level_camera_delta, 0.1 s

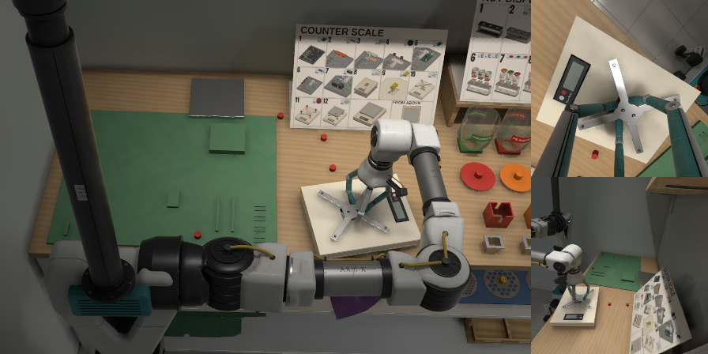R 306 1325 868, -5 100 -1, -98 -5 -17, 30, tips 0 -10 198, 24 12 199, -24 13 199. Base. Camera 2161, 4 81 59, 100 -5 0

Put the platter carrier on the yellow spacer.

R500501501499500500485t500508497i487493496m512492496 B500500500
